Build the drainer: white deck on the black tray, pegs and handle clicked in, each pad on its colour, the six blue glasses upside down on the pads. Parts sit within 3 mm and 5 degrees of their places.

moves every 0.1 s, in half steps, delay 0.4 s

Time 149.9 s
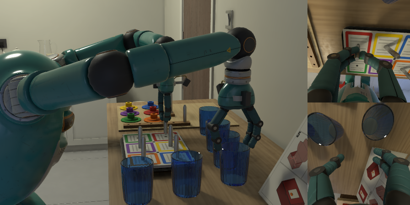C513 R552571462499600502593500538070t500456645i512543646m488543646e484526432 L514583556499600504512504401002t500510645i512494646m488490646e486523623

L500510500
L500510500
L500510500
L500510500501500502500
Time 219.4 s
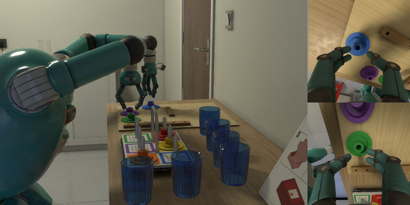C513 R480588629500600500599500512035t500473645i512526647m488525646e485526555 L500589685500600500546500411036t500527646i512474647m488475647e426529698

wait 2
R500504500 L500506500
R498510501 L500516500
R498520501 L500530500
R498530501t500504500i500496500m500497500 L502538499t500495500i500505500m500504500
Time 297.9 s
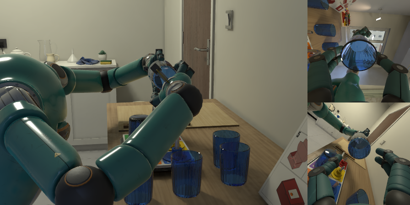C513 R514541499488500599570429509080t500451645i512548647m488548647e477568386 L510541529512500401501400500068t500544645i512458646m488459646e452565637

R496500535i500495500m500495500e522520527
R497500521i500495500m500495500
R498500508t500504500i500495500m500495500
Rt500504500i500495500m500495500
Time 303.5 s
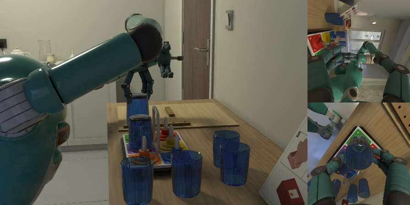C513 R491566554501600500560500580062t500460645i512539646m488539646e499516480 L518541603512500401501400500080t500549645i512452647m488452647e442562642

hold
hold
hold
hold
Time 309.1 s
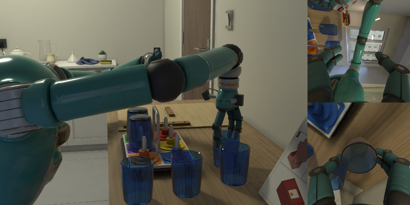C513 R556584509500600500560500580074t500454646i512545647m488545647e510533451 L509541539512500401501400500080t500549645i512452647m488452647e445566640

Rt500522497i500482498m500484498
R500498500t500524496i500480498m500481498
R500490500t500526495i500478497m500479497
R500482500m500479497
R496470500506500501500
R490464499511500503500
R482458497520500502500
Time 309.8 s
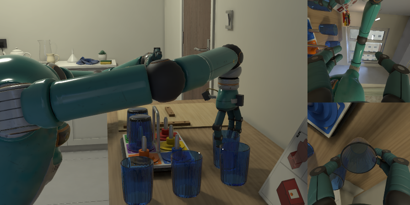C513 R556584509500600500560500580069t500456645i512543646m488542647e510533451 L509541539512500401501400500080t500549645i512452647m488452647e445566640

R475456497527500502500e493484440
R467456497533502503500
R465458496536500505500
R462462496539500506500
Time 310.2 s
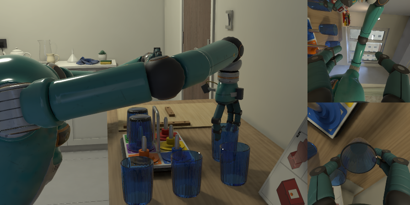C513 R554577509499600508560494580069t500456645i512543646m488542647e509530446 L509541539512500401501400500080t500549645i512452647m488452647e445566640

R462464496539500506500
R463464497539500506500
R465464496539502506500
R465466496539502506500
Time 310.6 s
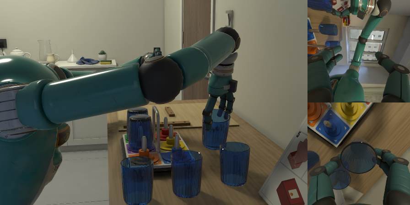C513 R547568509496594533561476576069t500456645i512542646m488542647e507530430 L509541539512500401501400500080t500549645i512452647m488452647e445566640

R462466496539500506500
R463468497539500506500
R463470497540500503500e469520444
R463472497540500503500
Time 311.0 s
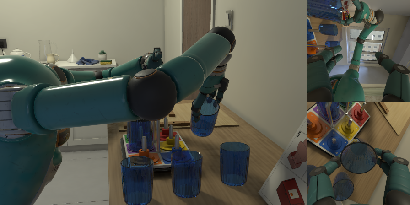C513 R539561509493581559563458565069t500456645i512542647m488542646e502535415 L509541539512500401501400500080t500549645i512452647m488452647e445566640

R463472497539500506500
R463474497539500506500
R463474497539500506500
R464476499539500506500
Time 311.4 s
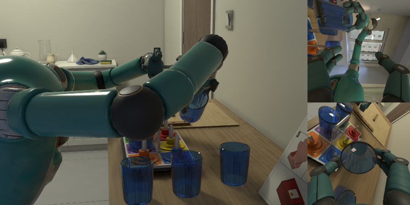C513 R530554509491560579564442551069t500456645i512542647m488542646e496540403 L509541539512500401501400500080t500549645i512452647m488452647e445566640

R462476500538500504500
R462478500538500504500e473568477
R464480499538498504500e479592489
R471484499534500505500e485586498
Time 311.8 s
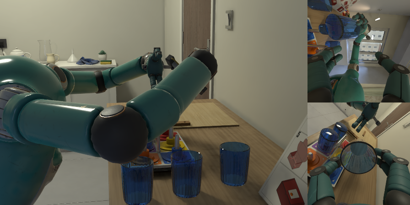C513 R522548509489535593567433533069t500456645i512542647m488542646e489547394 L509541539512500401501400500080t500549645i512452647m488452647e445566640

R477488501527500505500e488572503
R484490501517500501500e493552507
R491494501510500501500e495534508
hold
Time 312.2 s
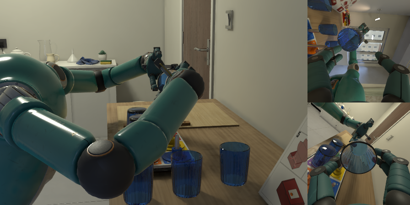C513 R515543509488511599569429517069t500456645i512542647m488542646e485559391 L509541539512500401501400500080t500549645i512452647m488452647e445565640

hold
hold
R500498500502498499500
hold
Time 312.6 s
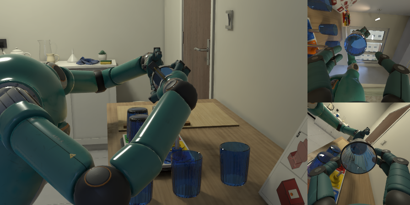C513 R513542509488500599570429508069t500456645i512542647m488541646e483570392 L509541539512500401501400500080t500549645i512452647m488452647e445565640

hold
hold
L502502496500502500500
L505506490499504498500
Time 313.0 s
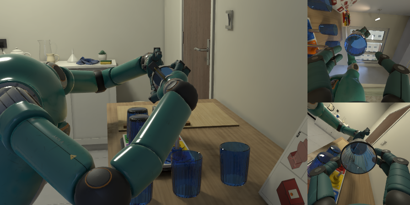C513 R513541509488500599570429509069t500456645i512542647m488541646e483571392 L509541539512500401501400500080t500549645i512452647m488452647e445565640

L509508480496504498500
L510508470494504499500
L508506464496504500500
L506504461t500494500i500504500m500504500
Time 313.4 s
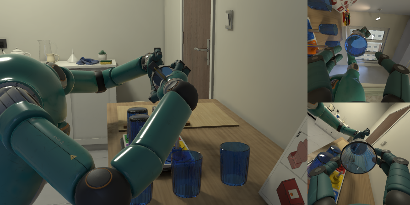C513 R513541509488500599569429509069t500456645i512542647m488541646e483571392 L509542538511499401501400501080t500549645i512452647m488452647e447566639

L503502467i500505500m500505500
L502500480i500505500m500505500
L502498492i500505500m500505500
L501500497t500496500i500505500m500505500
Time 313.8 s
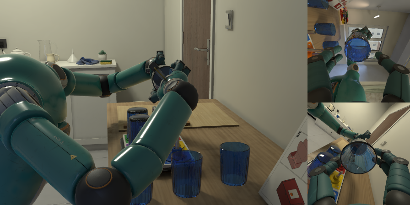C513 R513541509488500599569429509069t500456645i512542647m488541646e483571392 L511543531508497400500400503079t500548645i512452647m488452647e453570636

Lt500496500i500505500m500505500
Lt500495500i500499500m500505500
Li500504500m500503500
Lt500486498i500511499m500510499
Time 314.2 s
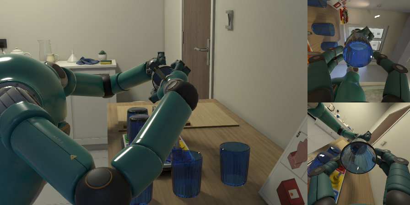C513 R513541509488500599569429509069t500456645i512542647m488541646e483571392 L511543528508497400500400503068t500543645i512458647m488458647e455570634

Lt500477495i500519497m500518497
Lt500475495i500520497m500520497
Lt500474494i500522496m500521496
hold
R500500500t500520497i500484498m500484498
Rt500507500i500494500m500495500
R500502500t500499500i500501500m500501500
Rt500498500i500502500m500502500
R499502498t500497500i500503500m500503500
R498500494t500497500i500504500m500504500 L499498503
R499498487t500493500i500507500m500508500e492508495
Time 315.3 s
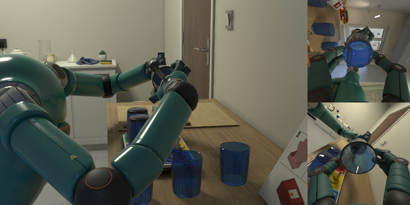C513 R513542509488500599569429509071t500454646i512543647m488542647e483571392 L511543528508497400500400503062t500540645i512460646m488461646e455570635

R500498474497500499500t500495500e487510491 L500498504502500499500
R500500462493500500500t500497500e482500483 L502500506506502501500
R497502454486500500500 L502500503513500501500
R492506453480500498500 L501498497520500502500
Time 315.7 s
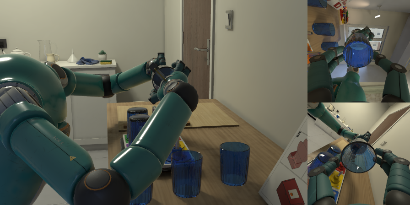C513 R513541508488500599569429509080t500450646i512548647m488547647e482572392 L511543528508497400500400503062t500540645i512460646m488461646e454570635

R488510458472500497500 L504498491528500503500
R484514463465500496500 L508500486534500505500
R484514463461500494500 L510502482538500504500
R482516464461498494500 L510502482538498504500
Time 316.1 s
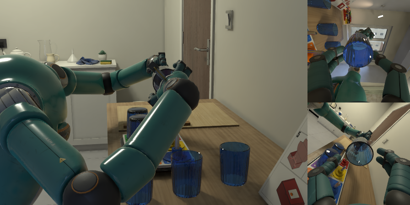C513 R512542499488510599569429515087t500447646i512551647m488551647e478568386 L511544529508506401501400494062t500540645i512459646m488461646e455564636

R482518464462498496500 L508502483538498504500
R483520466462500496500e485440491 L508502483538498504500
R483520466460500497500e487442494 L508502479538498504500e538440467
R480520465462498496500 L508504479538498504500
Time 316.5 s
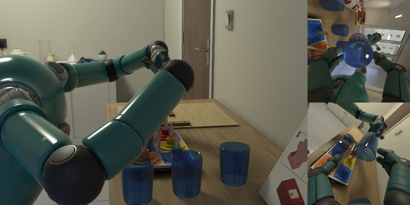C513 R509546490489536592566433534087t500447646i512551647m488551647e473554381 L513545525507533406505406467062t500540645i512460646m488461646e461550633

R482520464461498494500 L508504479537500503500
R483524466459500495500 L508506479538500504500
R482524468462500496500 L508504479540498503500
R481526467462500496500 L508506479540498503500
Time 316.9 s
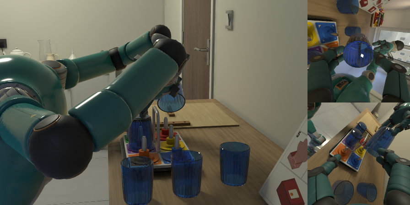C513 R505551482490561578564443552087t500447646i512551647m488551647e470542380 L515547521506559419508419442062t500540645i512460646m488461646e469537626

R480526465462498496500 L508508479537498503500
R481528467462498496500 L509508477537498503500
R482530468461500494500 L509510477538498504500
R482530468459500495500e521488515 L508510479538500504500
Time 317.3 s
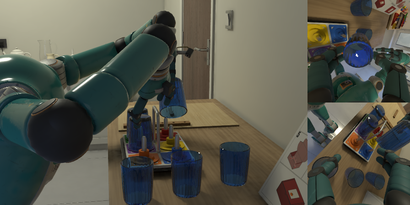C513 R501557475493582557562458566087t500447646i512551647m488551647e471538381 L517549517505580440510440421062t500540645i512460646m488461646e478528613

R481532467460498497500 L508512479537500503500
R481532467462498496500 L507512477537498503500
R484530470466500495500 L508516479537498503500
R487524475470500498500 L506520480534498502500
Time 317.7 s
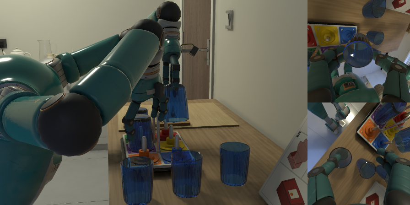C513 R498564467497595531561477576087t500447646i512551647m488551646e475536383 L519552513502594465512465407062t500540645i512460646m488461646e485519598

R489518483478500499500 L505532485524500501500
R494512490487500499500 L504540491517500501500
R497506495494500499500 L502542496
R499502498497500499500 L501536497503500501500
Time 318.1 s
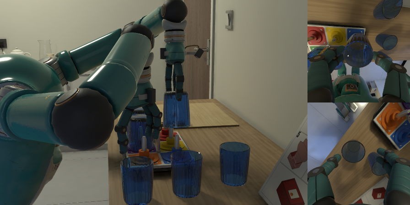C513 R495570460499600506560495580087t500447646i512551647m488551647e479536387 L520555510501600492514492401062t500540645i512460646m488461646e489514581

L500522500
L500508500
L500502500
hold
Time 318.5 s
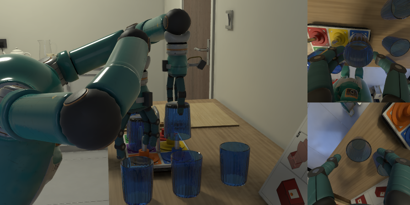C513 R494572458500600500560500580087t500447646i512551647m488551646e481537388 L521564508500600500514500401062t500540645i512460646m488461646e490517576

hold
hold
hold
hold
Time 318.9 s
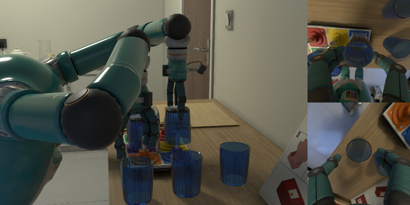C513 R494572458500600500560500580087t500447646i512551647m488551647e481537388 L521566508500600500514500401062t500540645i512460646m488461646e491518576

hold
L500496500
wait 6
R500506500 L498506501
R502514499 L497514499502500499500
R501526497 L499524498
R501538497 L498532497e503508501
R502544499 L496538498502500499500
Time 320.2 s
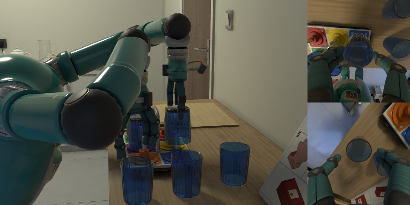C513 R494572458500600500560500580087t500447646i512551647m488551646e481537388 L521565508500600500514500401062t500540645i512460646m488461646e491518577

R500544500t500507500i500496500m500496500 L496534498
R499534498t500508500i500495500m500495500 L497526499
R500522500t500506500i500495500m500495500 L500518500t500481496i500516498m500516498
R500510500t500501500i500495500m500495500 L500510500t500493500i500506500m500505500
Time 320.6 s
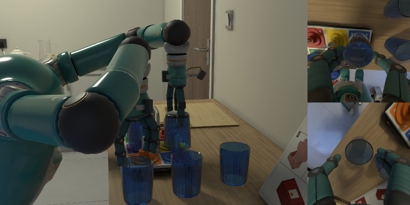C513 R494578458500600500560500580087t500447646i512551647m488551647e480539386 L520572508500600501514501401062t500540645i512460646m488461646e491520577

Ri500495500m500495500 Lt500501500i500499500m500499500
Rt500501500i500495500m500495500 L500494500t500502500i500498500m500498500
Rt500502500i500500499m500495500 L500488500t500503500i500497500m500497500
Rt500503500i500501500m500501500 L498476501499500498500t500503500i500496500m500496500
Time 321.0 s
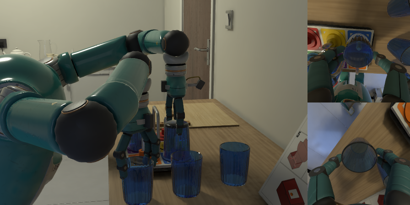C513 R494585458500600500560500580076t500454646i512547647m488547646e479541386 L520577508501600501514501401063t500540645i512459646m488461646e492522577

Rt500508500i500493500m500494500 L498466504496500498500t500505500i500496500m500496500
R500498500t500517498i500485499m500486499 L496460509490500499500i500498500
Rt500524496i500479497m500478497 L495458515483500499500t500504500i500497500m500496500
R501490502 L494460520473500498500t500503500
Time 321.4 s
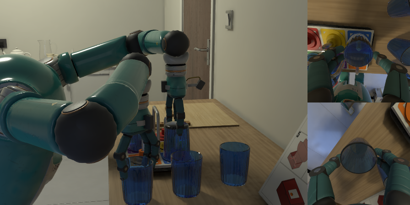C513 R494585457500600500560500580073t500454646i512544646m488543647e479541386 L520575508501600501514501401069t500543645i512457647m488458647e492521577

R501482502t500526495i500479497m500478497 L491464527466500495500
R502472506506500501500 L491468531464500495500
R505462511510500501500 L489470531462500496500
R509456518518500503500 L489474531460502497500
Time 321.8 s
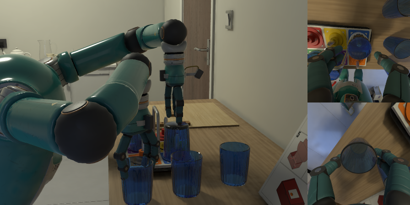C513 R494585457500600500560500580069t500456646i512542646m488542647e479541386 L519567510502600492514491401077t500548645i512453647m488453647e489519586

R513456528525500503500 L491476531462502496500e460524582
R515458535533500503500 L491478531462500496500
R516458540538500504500e480492487 L490478530462500496500
R517460541539502506500e480492487 L489480531462502496500
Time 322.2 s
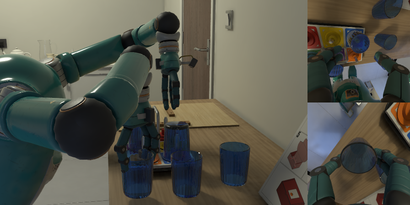C513 R495579459500600504560497580069t500456646i512542646m488542647e479539386 L517560515505595468513468406080t500549645i512452647m488452647e485522600

R517462541538502504500 L490480530462502496500
R517464541540500503500 L490480530462502496500
R516464540541500505500 L489482528460502497500
R517464539539502506500 L489482528460500497500
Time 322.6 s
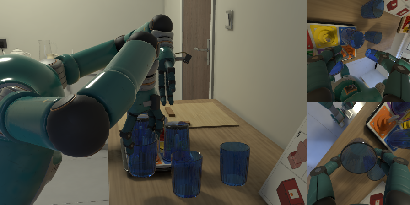C513 R498569468496595530560478577069t500456646i512542646m488542647e475537383 L515555521509579440511439422080t500549645i512452647m488452647e473530621

R517466541538502504500 L490482530462500496500
R518470543538500504500 L489482528462502496500
R517470541538500504500 L491484527462502496500
R517470541541500505500 L491486527462502496500
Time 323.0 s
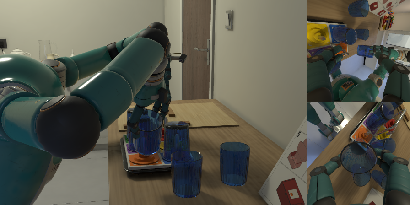C513 R501561477493583556562460567069t500456646i512542646m488542647e473539382 L513550527510558419508419443080t500549645i512452647m488452647e461539632

R517472541541500505500 L490486525462502496500
R517474541539502506500 L489488524462502496500
R518476543538502504500e516544511 L492488521466500495500
R516478544540500503500e520554516 L495492518475500497500
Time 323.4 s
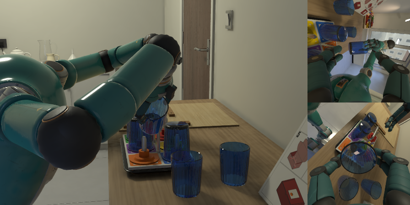C513 R505554487491563577564445554069t500456646i512542646m488542647e474545382 L511545533512533406505405468080t500549645i512452647m488452647e451547639

R515478543541500505500e519562519 L496494512482500497500
R515478543539500506500 L497496507489500497500
R516480540536500505500
R513484536533502503500 L500500500498502501500
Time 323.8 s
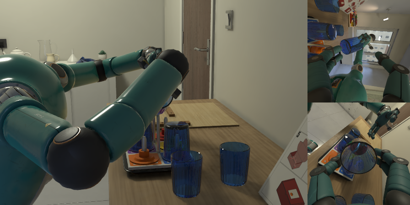C513 R508548497489538592566434536069t500456646i512542646m488542647e478555384 L509542538513507401502400493080t500549645i512452647m488452647e445557642

R511488529525502503500
R505492518517500501500
R504496510510500501500
hold
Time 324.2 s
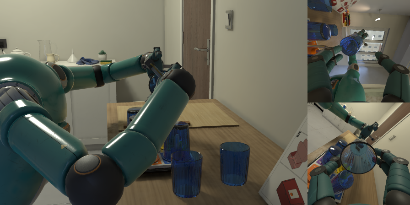C513 R511543506488511599569429517069t500456646i512542646m488542647e482568390 L509541539513500401500400500080t500549645i512452647m488452647e444560642

hold
hold
hold
hold
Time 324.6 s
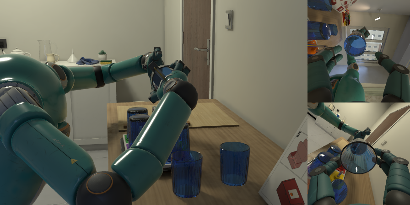C513 R513541509488500599570429509069t500456646i512542646m488542647e483574393 L509541539512500401501400500080t500549645i512452647m488452647e444560642

R498498501
hold
L500502500
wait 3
L500502496
